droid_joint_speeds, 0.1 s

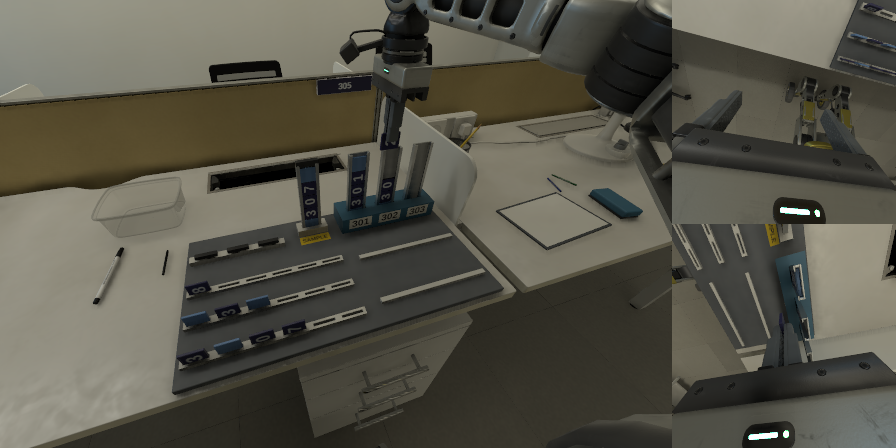R joints 109 36 -101 62 104 -97 -64, 555 -275 246, 0 1 -100, 100 0 0, 3. L joints 143 79 -106 125 120 -113 50, 279 320 303, 0 0 -100, 0 -100 0, 110. Torso joints 321. Base. Head -18 42. Camera 120 -26 460, 71 -23 -67, -31 -95 0

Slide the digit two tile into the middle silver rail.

[-0.16, -0.24, 0.01, -0.72, -0.09, 0.01, -0.48, 1.00, 0.00, 0.01, 0.00, 0.00, 0.00, 0.00, 0.00, 0.00, 0.000, 0.000, 0.000, 0.00, 0.00, 0.00]
